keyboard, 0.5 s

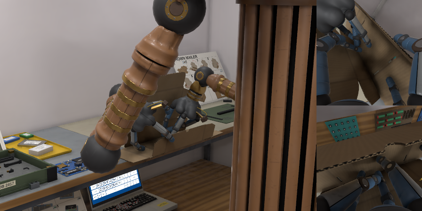R 69 583 1954, -43 90 7, -89 -43 12, 0, tips 0 28 160, 34 6 190, -1 36 190, -33 3 190. L -9 530 1848, 42 63 65, 71 21 -67, 154, tips 0 90 179, 87 0 179, 1 -84 180, -87 0 179. Base. Camera 1412, 0 23 97, 100 -1 0

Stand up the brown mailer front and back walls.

R> index -2 0 0 middle 0 0 1 L> a10 f18 w4 k7 l7 x21 thumb 0 -4 0 index -5 0 0 middle 0 1 -1 ring 3 1 0
